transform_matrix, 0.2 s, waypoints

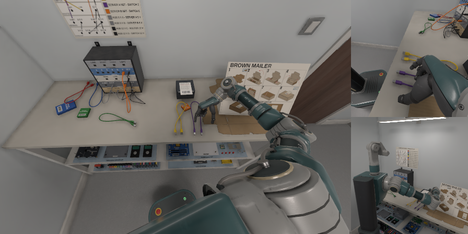R 410 -317 61, -50 27 -82, 47 88 0, 53, tips 15 0 125, 15 93 125, 7 44 74, -10 40 66, -22 39 60. Base. Camera 120 -33 633, 53 -21 -82, -37 -93 0
matrix: -0.723 0.474 -0.502 0.410 0.391 0.880 0.269 -0.317 0.569 -0.002 -0.822 0.061; gripper: 0.053; thumb: 0.015 0.000 0.125; index: 0.015 0.093 0.125; middle: 0.007 0.044 0.074; ring: -0.010 0.040 0.066; little: -0.022 0.039 0.060
base: 0.000 0.000 0.000

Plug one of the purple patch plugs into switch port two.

matrix: -0.723 0.475 -0.502 0.403 0.392 0.880 0.269 -0.313 0.569 -0.002 -0.822 0.051; gripper: 0.046; thumb: 0.015 0.005 0.122; index: 0.015 0.085 0.118; middle: 0.006 0.044 0.074; little: -0.021 0.039 0.060
